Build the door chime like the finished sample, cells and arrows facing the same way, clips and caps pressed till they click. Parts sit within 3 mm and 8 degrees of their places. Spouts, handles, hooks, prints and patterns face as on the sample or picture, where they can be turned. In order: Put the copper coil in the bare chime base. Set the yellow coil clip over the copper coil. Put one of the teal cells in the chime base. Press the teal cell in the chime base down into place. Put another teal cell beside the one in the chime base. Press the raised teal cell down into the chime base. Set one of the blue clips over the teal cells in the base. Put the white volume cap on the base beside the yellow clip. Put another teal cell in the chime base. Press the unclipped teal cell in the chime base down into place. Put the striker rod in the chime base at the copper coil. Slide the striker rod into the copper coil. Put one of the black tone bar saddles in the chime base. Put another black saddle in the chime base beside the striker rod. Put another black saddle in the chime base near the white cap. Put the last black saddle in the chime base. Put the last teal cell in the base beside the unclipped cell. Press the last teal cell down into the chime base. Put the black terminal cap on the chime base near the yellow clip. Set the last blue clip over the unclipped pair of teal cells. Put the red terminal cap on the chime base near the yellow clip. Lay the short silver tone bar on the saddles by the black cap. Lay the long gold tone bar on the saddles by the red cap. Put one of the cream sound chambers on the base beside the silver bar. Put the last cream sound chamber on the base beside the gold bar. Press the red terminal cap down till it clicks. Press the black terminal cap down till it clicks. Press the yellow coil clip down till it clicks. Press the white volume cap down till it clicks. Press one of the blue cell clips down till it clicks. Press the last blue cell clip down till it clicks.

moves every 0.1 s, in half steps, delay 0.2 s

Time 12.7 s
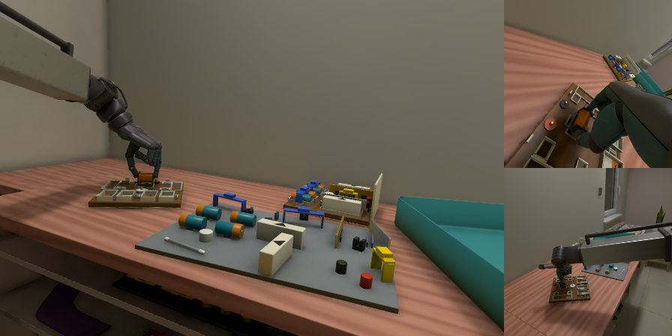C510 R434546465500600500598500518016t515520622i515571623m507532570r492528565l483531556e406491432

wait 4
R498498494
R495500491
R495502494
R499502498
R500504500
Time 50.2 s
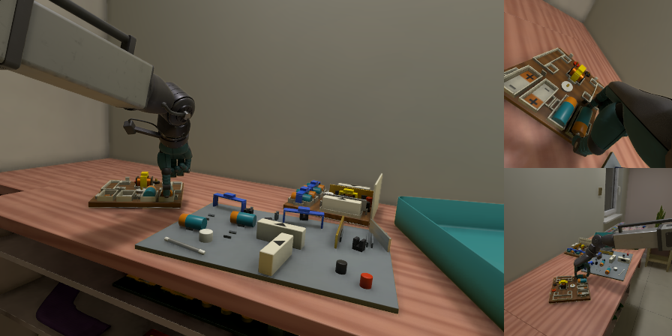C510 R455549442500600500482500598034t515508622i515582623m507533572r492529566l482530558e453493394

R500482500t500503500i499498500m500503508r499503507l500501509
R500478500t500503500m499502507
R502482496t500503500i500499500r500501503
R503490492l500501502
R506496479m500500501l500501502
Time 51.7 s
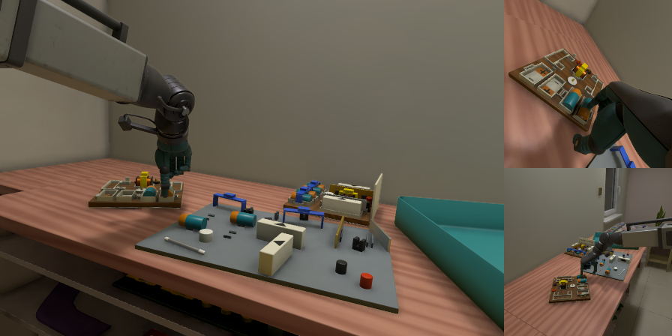C510 R456546432500600501482499598033t515512622i515584623m506536586r491531578l482532570e454490384

hold
R503528503
R501522502i500498500
R501512502
R501500502
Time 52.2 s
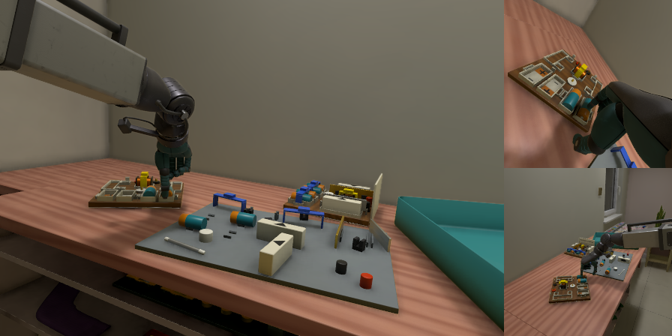C510 R456547432499600504482496598032t515512622i515583623m506536586r491531578l482532570e454492383

R501492502
R501488502
R501490502
Ri500501500
hold
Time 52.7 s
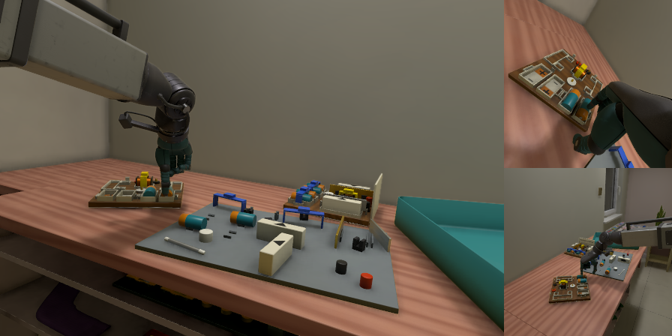C510 R457545432500600500482500598032t515512622i515582623m506536586r491531578l482532570e454489384

hold
R503492500t500503500i500493500
R507486499t500506500i500489500
R526484494500504500500t500509500i500487500
R551486488500508500500t500509500i500495500
R579492482500512500500i500497500
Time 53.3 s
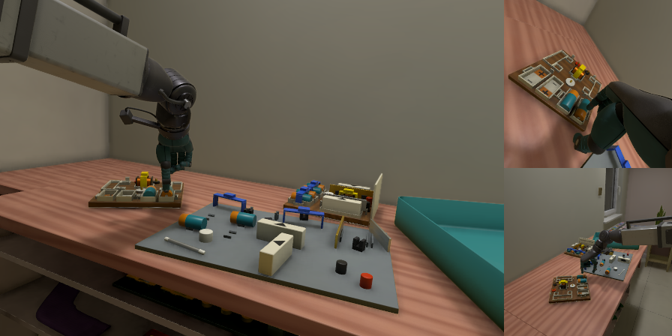C510 R457543432500600500482500598026t515515622i515577623m506536586r491531578l482532570e454487384

R601498477500514500500t500505500i500498500
R610500474500514500500t500496500
R614500473500516500500t501508497i502486498m500500499r500499498l501500499
R614500473499518498500t500501500i500501500m500500501r500500499l500500501
R613500472500516497500t500504500i500499500m500500501l500500501
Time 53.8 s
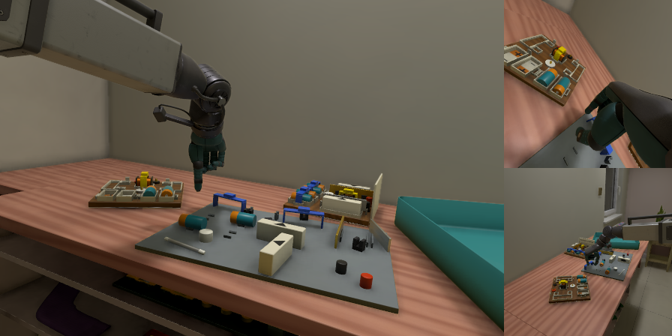C510 R479541427499600500493500600014t515523622i515569623m506536586r491531578l482532570e471486380

R613502472500516497500t502517495i502486496m500499497r500499497l501500499
R614502473500516500500t500499500i499503500m500501500r499500500l500500501
R614500473500516500500t500502500i500501500m500501500r500500499l500500501
R610500474499516498500t498492503i498511502m500501502r500500501
R597500478499516498500t499496502i499505501
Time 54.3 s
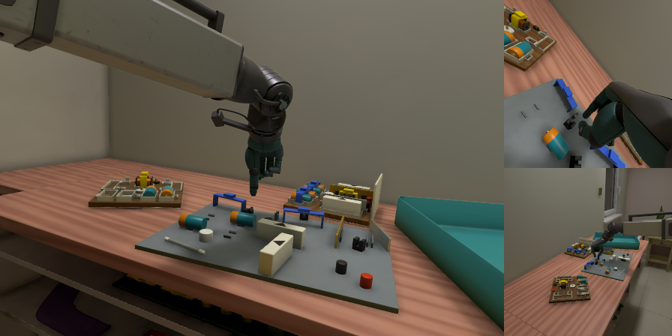C510 R510541419499600500508500600000t516535619i517557621m506536585r491531577l482532569e495486374

R579500482500512497500
R551498488500508497500
R525498495
hold
hold
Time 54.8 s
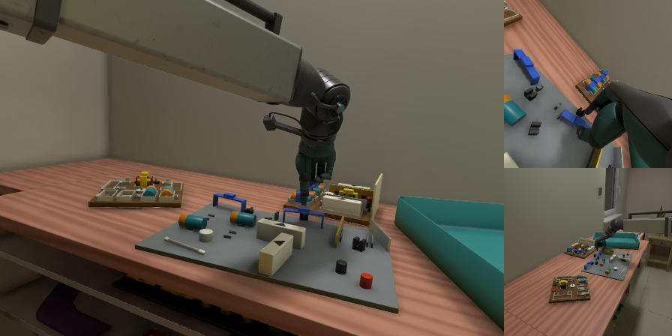C510 R534541413500600500520500598010t515527622i515568623m506537587r491531579l482532570e513486370

hold
hold
hold
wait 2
R498508504
R497516508
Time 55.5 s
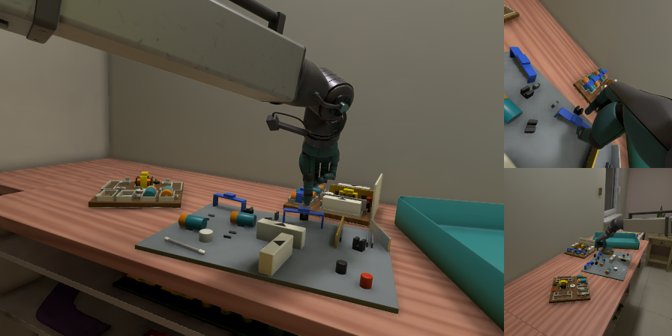C510 R535541413500600500520500598010t515527622i515568623m506537587r491531579l482532570e514486370

R497522508
R498524507500498500500
R498522504
R497518503
R498512501
